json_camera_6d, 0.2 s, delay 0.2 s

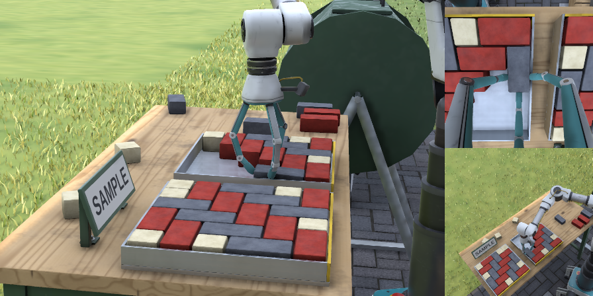R 87 45 1543, 4 96 26, -63 23 -74, 47, tips 0 -33 198, 29 16 199, -20 12 198. Base. Camera 518, 2 -96 -28
{"arm": {"position": [0.087, 0.045, 1.543], "rotation": [0.773, 0.139, -0.619, -0.634, 0.226, -0.740], "gripper": 0.047, "thumb": [0.000, -0.033, 0.198], "index": [0.029, 0.016, 0.199], "middle": [-0.020, 0.012, 0.198]}, "base": [0.000, 0.000, 0.000]}

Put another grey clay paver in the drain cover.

{"arm": {"position": [0.085, 0.046, 1.544], "rotation": [0.773, 0.137, -0.619, -0.633, 0.228, -0.740], "gripper": 0.052, "thumb": [0.000, -0.035, 0.198], "index": [0.030, 0.017, 0.198], "middle": [-0.023, 0.013, 0.198]}, "base": [0.000, 0.000, 0.000]}
